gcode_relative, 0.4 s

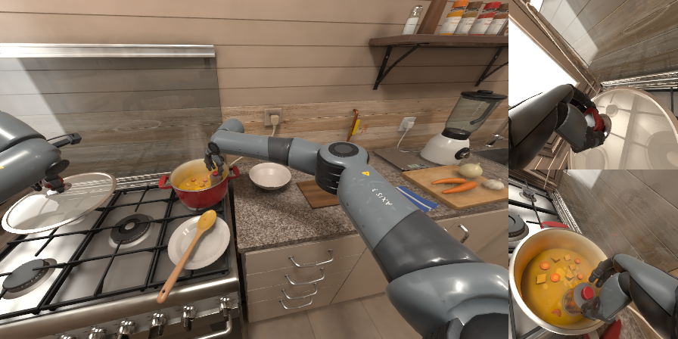R 758 -19 115, 0 0 -100, 85 53 0, 42, tips 17 18 123, 26 76 125, 6 76 125, -13 40 66. L 647 427 217, 9 9 -99, -71 -69 -12, 28, tips 17 -22 123, 26 -69 124, 6 -63 124, -14 -62 121. Base. Head -15 34. Camera 137 -22 521, 80 -22 -56, -26 -97 0

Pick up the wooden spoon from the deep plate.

T1 G91 G1 X0.3 Y-0.4 Z41.8 A0.0 B0.0 C0.0 S42.2
T2 G91 G1 X0.0 Y0.0 Z0.0 A0.0 B0.0 C0.0 S13.0
